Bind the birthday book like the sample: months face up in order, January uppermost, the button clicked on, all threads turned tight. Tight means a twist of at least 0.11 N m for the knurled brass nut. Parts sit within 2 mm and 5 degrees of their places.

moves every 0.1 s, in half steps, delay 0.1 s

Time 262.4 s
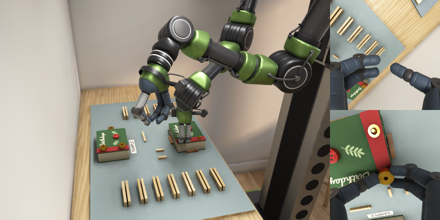C529 R518653468500600500496500400014t500483628i512515629m488514630e568567515 L491595401492598480441479422015t500517629i512484631m488484631e588572438

R502502500500478498500t500499500i500501500m500501500
R502504500498424500500t500498500i500502500m500502500
R502504500498386500500t500498500i500502500m500503500
R502502500498362500500i500502500
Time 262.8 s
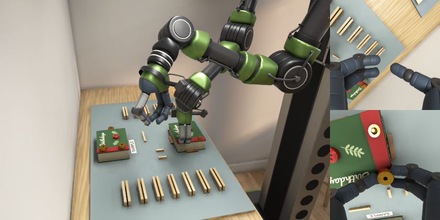C529 R518654468501600499528499404019t500480629i512517630m488516630e572569517 L492595401492598480441479422015t500517629i512484631m488484631e588572438

R500500500500354502500
R502498500500354502500t500500499
R502498502500354502500
R502498502498354502500
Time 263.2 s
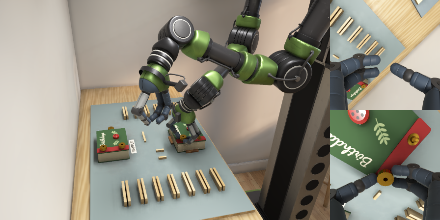C529 R518654468502600500592499461021t500480628i512519630m488517630e581575529 L492595401492598480441479422015t500517629i512484631m488484631e588572438

R500498502498360502500t500503502i500497501m500497501
R500496500495384503500t500498502i500496501m500496501
R500496500495418503500t500498501m500496500
R500498500498472502500t500501500i500499500m500499500
